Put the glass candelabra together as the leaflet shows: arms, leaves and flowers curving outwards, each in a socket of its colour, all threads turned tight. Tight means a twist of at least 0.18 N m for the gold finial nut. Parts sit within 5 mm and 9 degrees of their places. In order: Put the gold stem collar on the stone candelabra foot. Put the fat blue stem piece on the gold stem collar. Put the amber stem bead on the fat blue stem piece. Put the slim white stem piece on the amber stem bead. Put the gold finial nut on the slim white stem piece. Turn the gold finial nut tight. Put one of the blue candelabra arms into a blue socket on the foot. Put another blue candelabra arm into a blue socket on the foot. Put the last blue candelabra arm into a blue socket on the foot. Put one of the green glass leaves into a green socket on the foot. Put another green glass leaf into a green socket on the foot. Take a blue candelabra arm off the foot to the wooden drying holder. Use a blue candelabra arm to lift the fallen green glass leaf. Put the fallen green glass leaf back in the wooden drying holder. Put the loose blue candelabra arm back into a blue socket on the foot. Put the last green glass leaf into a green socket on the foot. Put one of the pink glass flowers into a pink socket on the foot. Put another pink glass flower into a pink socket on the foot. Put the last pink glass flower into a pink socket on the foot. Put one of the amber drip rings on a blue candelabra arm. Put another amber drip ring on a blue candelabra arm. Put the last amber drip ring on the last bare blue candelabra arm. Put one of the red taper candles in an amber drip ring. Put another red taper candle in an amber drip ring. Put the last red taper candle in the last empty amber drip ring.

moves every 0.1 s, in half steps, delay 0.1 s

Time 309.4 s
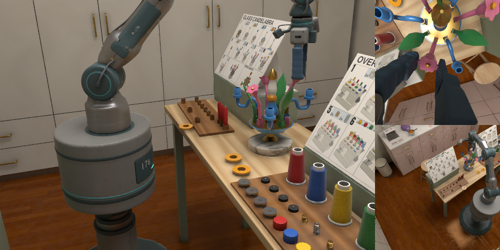C521 R587580552503600497541502591037e492502563

R498512501
R498514501
R498520499
R498522499
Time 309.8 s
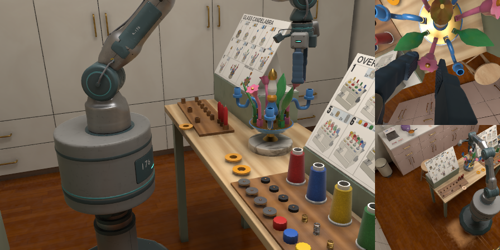C521 R587584552502600497541502591037e492502563

R498520499
hold
hold
hold
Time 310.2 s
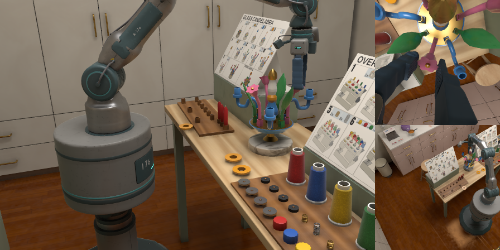C521 R587588552503600497541502591037e493503563

R496498499500500500510
R498498499500500500508
hold
hold
R496496501
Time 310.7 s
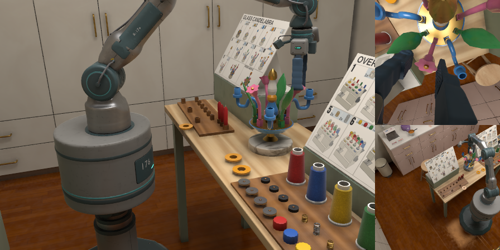C521 R587588552502600497541502591046e493503563

R499486502
R499472504
R496454499502496499500
R484444488502488499500
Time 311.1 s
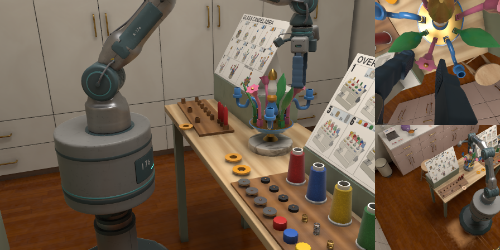C521 R588585553502600497541502591046e492502563

R460448462503470497500
R432466436506452498500
R408492420506440500500
R400512419507434502530
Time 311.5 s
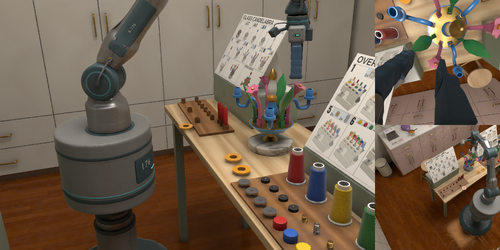C521 R578576544504600501517499599046e481494559

R396536428505432503500
R397554438505432503500
R400574450504434505500
R407586458504436505500
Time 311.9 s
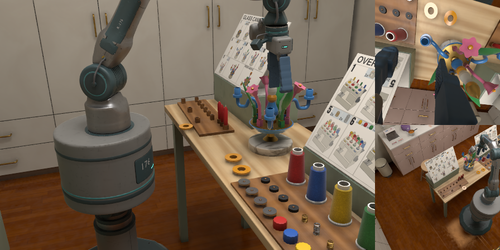C521 R560583531502600505476496597076e472489555

R415596464504438505500
R420600467504438505500
R426606467502438506500
R434608467502438506500
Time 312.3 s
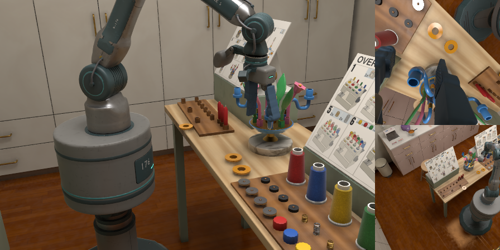C521 R541605522496600508432491573076e471490549

R446602470500442506500
R455588475499450504500
R468564482499464502500
R480542487499476502500
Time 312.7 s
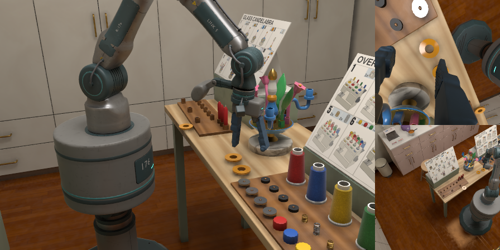C521 R531626516490599506410488542076e477495543

R490520495
hold
hold
hold
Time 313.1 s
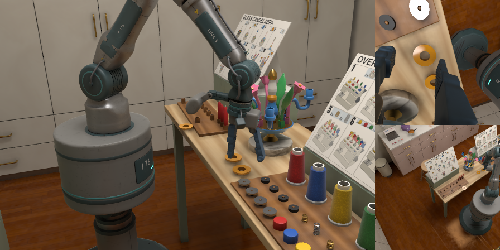C521 R529630515489599504407488535076e478496542

hold
hold
R501498502
R501498504
R501498504500498500500
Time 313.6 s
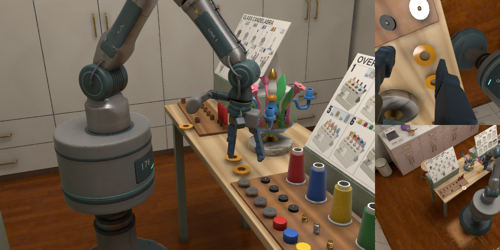C521 R529630515489599504407488536076e479496542

hold
hold
hold
R492514502500502500489
R488532503
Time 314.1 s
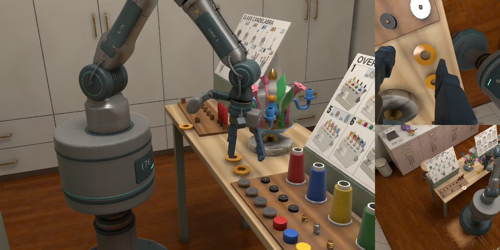C521 R530630515489599504407488535076e479496542

R490544503
R496542501
R500534500
R502526499
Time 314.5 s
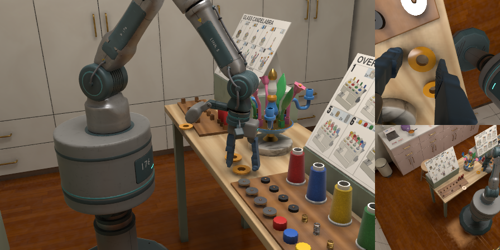C521 R528639515488599504407487536065e483501540

R502514499
R500504500499500498481
hold
R498496501500500500500
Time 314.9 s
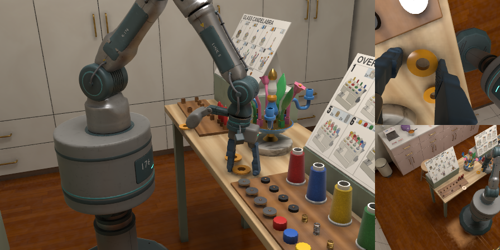C521 R529641515489599504407488536059e484502539

hold
R499494502
R499478502
R501456502
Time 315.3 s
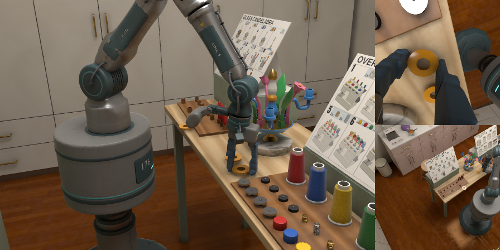C521 R529640515488599504407488536054e484501540

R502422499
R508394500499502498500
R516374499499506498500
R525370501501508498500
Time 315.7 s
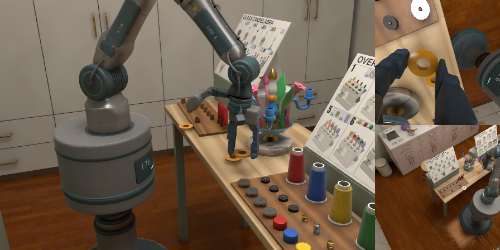C521 R530621515490599504408489537054e474493545

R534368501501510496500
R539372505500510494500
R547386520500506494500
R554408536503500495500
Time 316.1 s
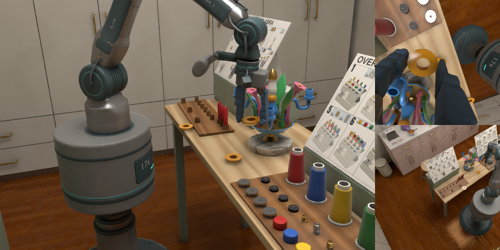C521 R538596516494600505410492543056e466487550

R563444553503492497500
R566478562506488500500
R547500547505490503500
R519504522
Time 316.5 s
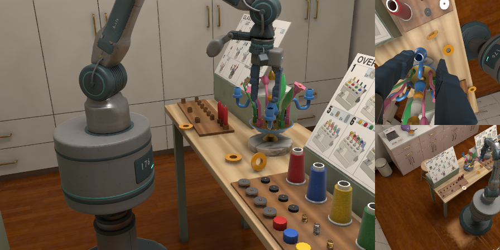C521 R550589527493599507407491537046e472489553

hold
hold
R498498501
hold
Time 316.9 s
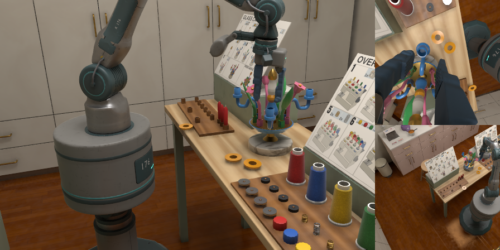C521 R550589527493599508407491537046e472489553

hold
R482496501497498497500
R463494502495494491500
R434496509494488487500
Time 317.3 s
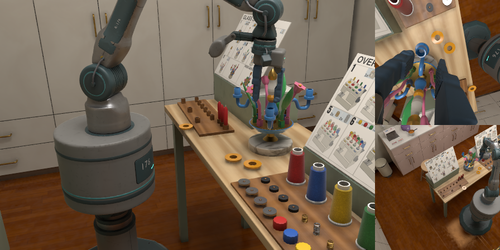C521 R547589527495600506407494535046e468487554

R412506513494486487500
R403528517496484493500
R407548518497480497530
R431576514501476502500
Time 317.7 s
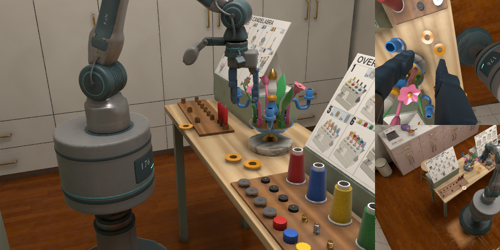C521 R532593530502600503403501526046e455482558

R452594507502472506500
R473610501503468510500
R485610500501466510500
R492600502499468511500
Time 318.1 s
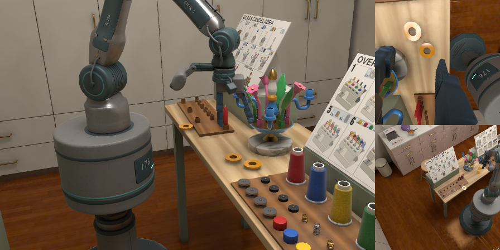C521 R523616531496600504400496502076e462485554

R498582507496472509500
R503556510494476508500
R509532510492482509500
R508512506
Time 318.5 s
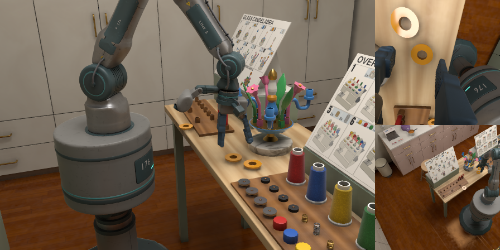C521 R524629533489599499402489485076e474491553

R503502503
hold
hold
hold
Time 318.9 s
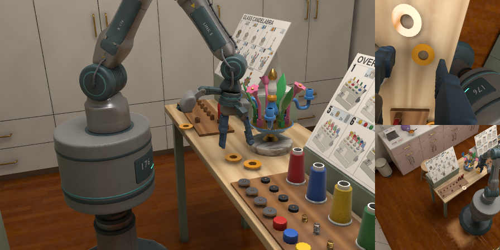C521 R524629533488599498402488484076e475491553

R498518501500500500489
R498536501
R498546501
R501540502
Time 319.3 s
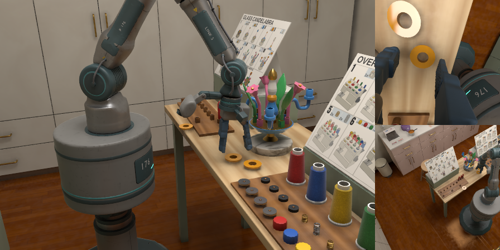C521 R524636533487599498402487484065e479494552

R501534502
R501526502
R500514500
hold
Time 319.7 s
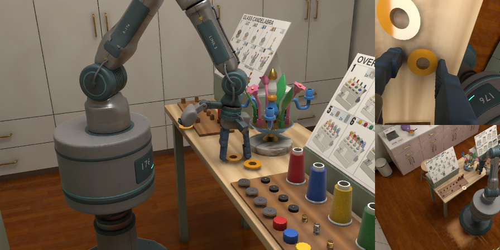C521 R525641533488599498402487484065e483497551

hold
R498496501499500498481
hold
hold
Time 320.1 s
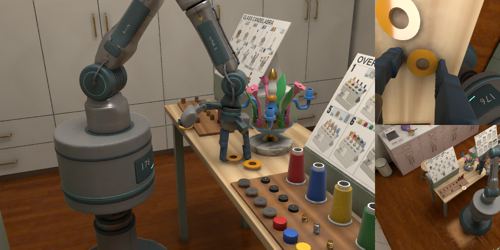C521 R525641533488599498402488484064e483497551

hold
hold
R498486501
R498474501
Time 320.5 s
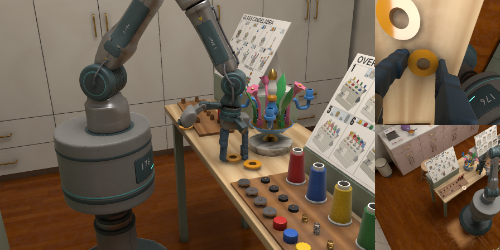C521 R525641533488599498402488484055e483497551

R500458500
R500450500
R500454500
R498466501
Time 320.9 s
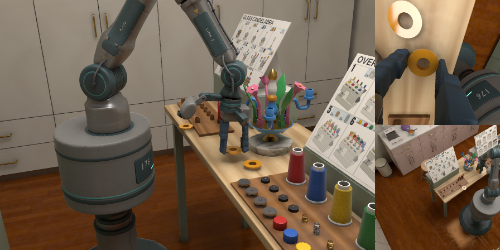C521 R525632533489599498402488484055e477493553

R498482501
hold
hold
hold
hold
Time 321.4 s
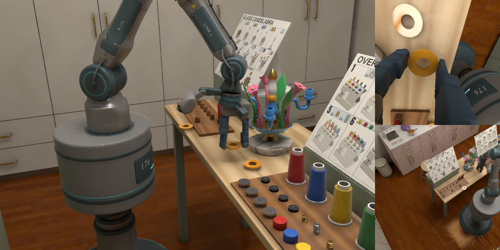C521 R525630533488599498402488484055e476492553

R486494510501498496500
R474484520501496489500
R468460540501494487500
R471438558501492487500
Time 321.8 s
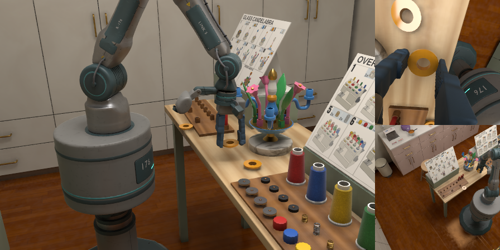C521 R521627537494600498402494482055e469487556

R479420573500492492500
R489410576
R495404576500496500500
R501402575502498499500
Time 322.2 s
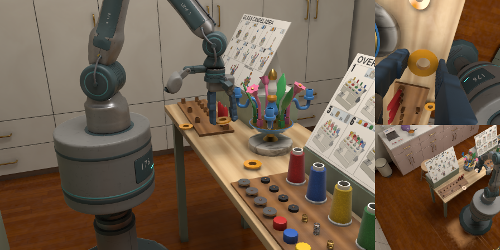C521 R518610552498600497402498478055e451480565

R509404574501498498500
R518410578501498498500
R534424584500494500500
R548442586501490502500
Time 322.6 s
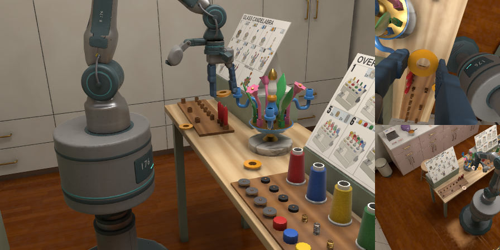C521 R522592568500600496403499476055e441478570

R552470581498488507500
R547494570496490509500
R533510549496492509500
R518514532498494509500
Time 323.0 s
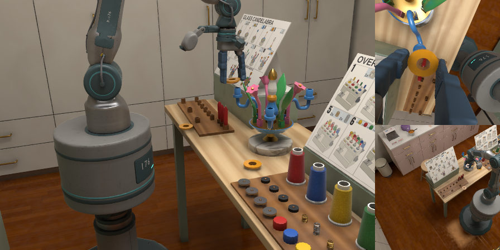C521 R531590582494600493405492469055e452480574

R504508513499496504500
R499502504
hold
hold
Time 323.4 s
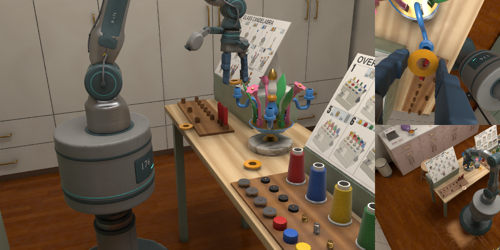C521 R532591584492599493406490467055e455481575

hold
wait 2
R497496497
hold
R497498497
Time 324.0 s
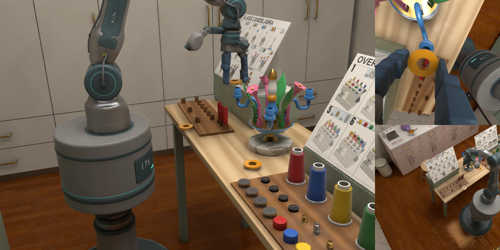C521 R532591584492599493406490467055e455481575

hold
hold
hold
R502498485
R507500473
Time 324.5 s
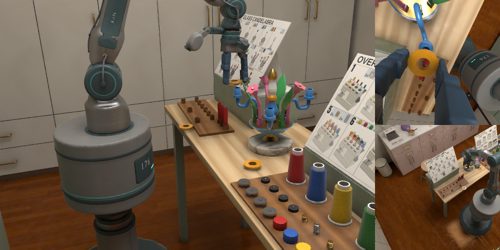C521 R532591584492599493406490467055e455481575

R509504473502500501500
R505508482
R502510491
R498512499
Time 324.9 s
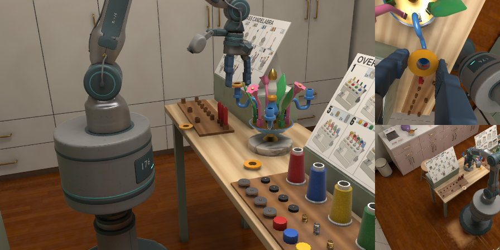C521 R534593579491599494406490467055e457482573

R498518501
R498524499
R499524496
R499520496
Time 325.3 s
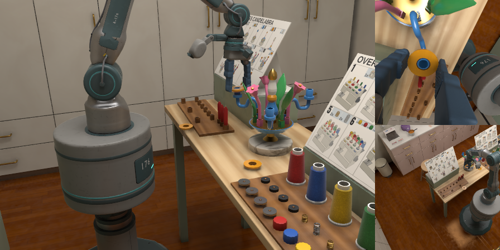C521 R534598579491599494406490467055e460483574

R497512497
hold
hold
hold
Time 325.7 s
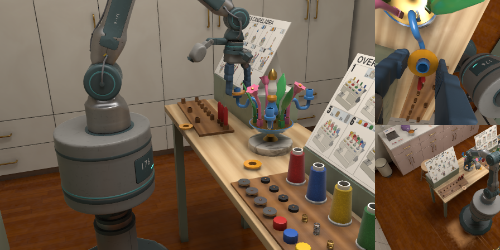C521 R534600578492599494406490467055e460483574

R498498499500500500510
R498498499500500500508
hold
hold
R498496501
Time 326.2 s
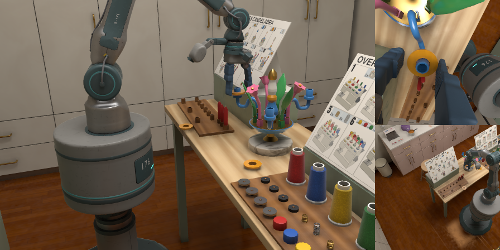C521 R534600578492599493406490467063e460483574

R496486499
R493472498
R493446498
R494428500500502500500
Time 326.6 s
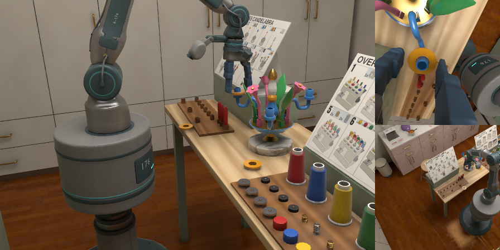C521 R533594578492599493406490467063e457482573

R489436512500510500500
R479460527499522498500
R457498554501542498500
R439526576503560495471
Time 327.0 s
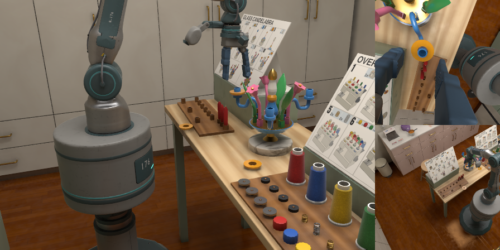C521 R529586584492600495402491482063e450480574

R426542590503576495500
R423548595503586495500
R434564588501592498500
R445582578504594499500
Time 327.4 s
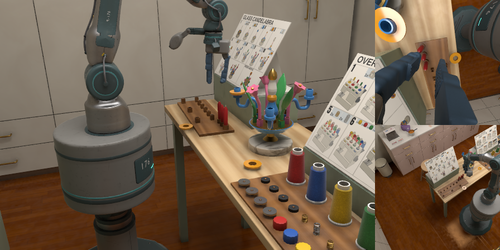C521 R517595600494600499405495531034e445479576

R457598568504594499500
R462604563504594499500
R465598558504586499500
R469586551504576499500
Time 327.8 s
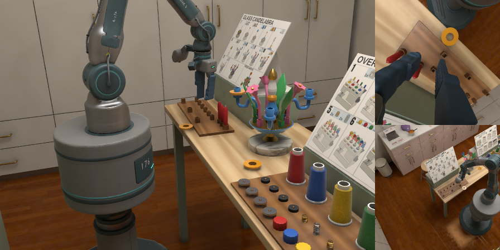C521 R509615614496600504444495583034e451481582

R476562538504556499500
R482540524504538499500
R489518512503518497500
hold
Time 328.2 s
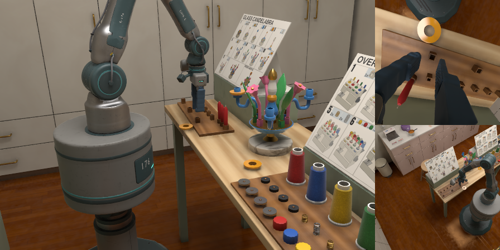C521 R504627621498600506477493597034e458484589

R498498501
hold
R500498500500500500500
hold
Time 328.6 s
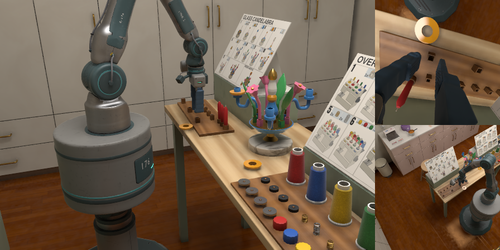C521 R504627622499600507477493597034e458484590

hold
R498516499500500500495
R497534497
R497546497
